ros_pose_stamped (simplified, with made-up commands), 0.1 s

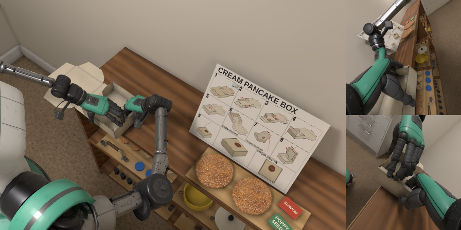R 538 26 785, -1 12 -99, -5 99 12, 5, tips 15 37 123, 21 58 126, 4 58 123, -12 59 121, -27 62 109. L 445 77 822, 10 -13 -99, -46 87 -16, 96, tips 15 12 123, 21 -105 125, 4 -110 125, -12 -107 122, -28 -105 102. Base. Camera 13 -578 1948, 45 35 -82, 61 -79 0
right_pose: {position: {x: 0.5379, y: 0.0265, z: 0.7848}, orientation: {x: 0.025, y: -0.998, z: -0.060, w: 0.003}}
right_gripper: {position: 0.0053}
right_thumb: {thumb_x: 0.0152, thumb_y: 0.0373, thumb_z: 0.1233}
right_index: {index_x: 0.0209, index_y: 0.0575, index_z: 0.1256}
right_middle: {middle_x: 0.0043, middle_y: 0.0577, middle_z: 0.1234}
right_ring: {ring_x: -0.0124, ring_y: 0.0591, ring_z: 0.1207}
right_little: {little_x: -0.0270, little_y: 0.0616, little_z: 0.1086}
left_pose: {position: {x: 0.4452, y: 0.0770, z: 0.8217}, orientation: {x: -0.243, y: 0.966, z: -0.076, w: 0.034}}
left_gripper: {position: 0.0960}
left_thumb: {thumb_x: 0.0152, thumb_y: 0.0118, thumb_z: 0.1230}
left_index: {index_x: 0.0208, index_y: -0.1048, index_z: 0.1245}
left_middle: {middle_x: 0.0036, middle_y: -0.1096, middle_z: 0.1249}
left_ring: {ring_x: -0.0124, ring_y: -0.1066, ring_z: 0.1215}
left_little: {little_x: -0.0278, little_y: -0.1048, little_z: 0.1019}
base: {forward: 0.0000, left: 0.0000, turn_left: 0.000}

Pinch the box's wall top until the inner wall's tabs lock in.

right_pose: {position: {x: 0.5381, y: 0.0255, z: 0.7811}, orientation: {x: 0.025, y: -0.998, z: -0.059, w: 0.004}}
right_gripper: {position: 0.0000}
right_thumb: {thumb_x: 0.0155, thumb_y: 0.0430, thumb_z: 0.1216}
right_index: {index_x: 0.0201, index_y: 0.0493, index_z: 0.1224}
right_middle: {middle_x: 0.0043, middle_y: 0.0557, middle_z: 0.1234}
right_ring: {ring_x: -0.0124, ring_y: 0.0587, ring_z: 0.1206}
right_little: {little_x: -0.0270, little_y: 0.0621, little_z: 0.1086}
left_pose: {position: {x: 0.4445, y: 0.0807, z: 0.8274}, orientation: {x: -0.250, y: 0.967, z: -0.052, w: 0.022}}
left_gripper: {position: 0.0893}
left_thumb: {thumb_x: 0.0153, thumb_y: 0.0126, thumb_z: 0.1230}
left_index: {index_x: 0.0201, index_y: -0.0997, index_z: 0.1265}
left_middle: {middle_x: 0.0028, middle_y: -0.0881, middle_z: 0.1285}
left_ring: {ring_x: -0.0124, ring_y: -0.1074, ring_z: 0.1216}
left_little: {little_x: -0.0277, little_y: -0.1048, little_z: 0.1020}
base: {forward: -0.0001, left: 0.0001, turn_left: 0.001}
